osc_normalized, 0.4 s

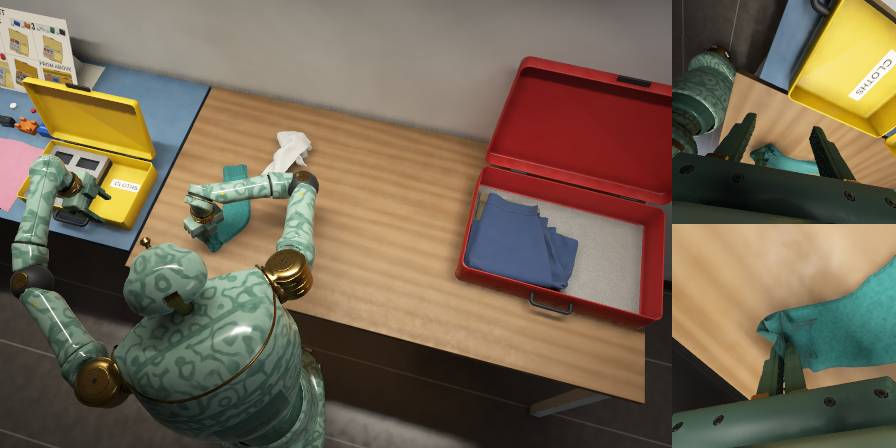R 460 -111 34, -4 20 -98, 17 -96 -21, 4. L 635 103 171, -15 -22 -96, 82 -57 0, 66. Base. Camera -325 -123 1457, 38 -22 -90, -54 -84 -2

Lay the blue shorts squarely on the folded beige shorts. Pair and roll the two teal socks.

[0.013, -0.083, 0.065, 0.333, 0.053, 0.003, 0.97, 0.000, 0.000, 0.000, 0.000, 0.000, 0.000, -0.20, 0.000, 0.000, 0.000]
